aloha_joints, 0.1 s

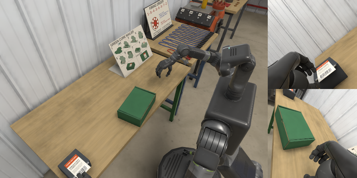R joints 45 66 -27 120 84 -70 -4, 437 -252 954, 6 6 -100, 71 70 9, 40, tips 15 19 124, 21 74 126, 4 74 125, -13 75 122, -27 77 110. L joints 1 44 43 89 93 -61 -51, 453 562 922, 60 -16 -79, -76 20 -62, 23, tips 15 -28 125, 21 -66 125, 4 -66 126, -13 -67 122, -28 -68 110. Torso joints 248. Base. Camera 118 691 1796, 36 -61 -71, -86 -51 0
[0.018, 0.775, 0.751, 1.549, 1.620, -1.073, -0.882, 0.24, 0.015, -0.028, 0.125, 0.021, -0.066, 0.125, 0.004, -0.066, 0.126, -0.013, -0.067, 0.122, -0.028, -0.068, 0.110, 0.781, 1.157, -0.476, 2.087, 1.462, -1.219, -0.064, 0.42, 0.015, 0.019, 0.124, 0.021, 0.074, 0.126, 0.004, 0.074, 0.125, -0.013, 0.075, 0.122, -0.027, 0.077, 0.110, 0.248, 0.000, 0.000, 0.000]

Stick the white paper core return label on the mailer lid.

[0.073, 0.587, 0.744, 1.519, 1.688, -1.003, -1.110, 0.23, 0.015, -0.028, 0.125, 0.021, -0.066, 0.125, 0.004, -0.066, 0.126, -0.013, -0.067, 0.122, -0.028, -0.067, 0.110, 0.781, 1.157, -0.476, 2.087, 1.462, -1.219, -0.064, 0.42, 0.015, 0.019, 0.124, 0.021, 0.074, 0.125, 0.004, 0.075, 0.125, -0.013, 0.076, 0.122, -0.027, 0.077, 0.110, 0.248, 0.000, 0.000, 0.000]
